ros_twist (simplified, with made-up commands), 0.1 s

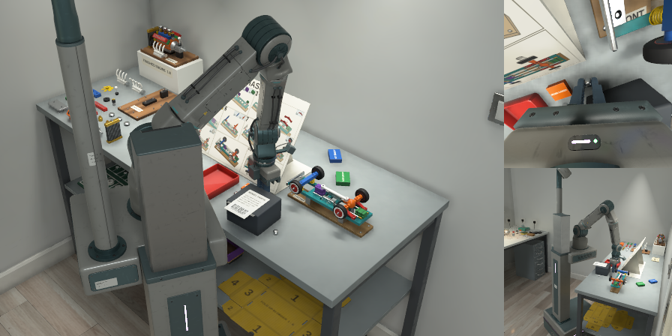R 194 -336 19, 0 2 -100, -98 -22 0, 14. Base. Camera -1190 162 1134, 78 -26 -57, -32 -95 0

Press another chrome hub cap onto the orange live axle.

twist: {linear: {x: 0.041, y: -0.024, z: 0.097}, angular: {x: -0.16, y: -0.58, z: -0.09}}
gripper: {position: 0.000}
cmd_vel: {linear: {x: 0.000, y: 0.000}, angular: {z: 0.00}}
